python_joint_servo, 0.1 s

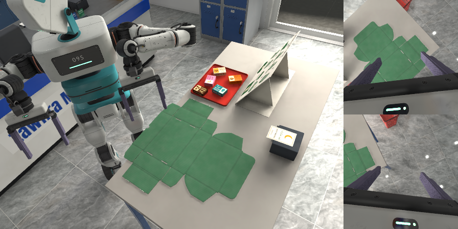R joints 98 50 -74 118 85 -99 66, 469 -202 1100, 38 0 -93, 0 -100 0, 128. L joints 98 49 -73 118 85 -100 67, 468 199 1100, 38 0 -93, 0 -100 0, 128. Torso joints 384. Base. Camera 1135 135 1818, -64 15 -75, 36 93 -12
right.servo_j([1.715, 0.868, -1.284, 2.053, 1.480, -1.728, 1.153])
right.gripper.move(0.128)
left.servo_j([1.713, 0.859, -1.282, 2.058, 1.475, -1.737, 1.169])
left.gripper.move(0.128)
torso.move(0.384)
base.move(0.000, 0.000, 0.000)

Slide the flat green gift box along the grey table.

right.servo_j([1.714, 0.861, -1.287, 2.046, 1.479, -1.729, 1.152])
left.servo_j([1.711, 0.859, -1.283, 2.056, 1.473, -1.737, 1.169])
base.move(0.035, 0.002, 0.092)
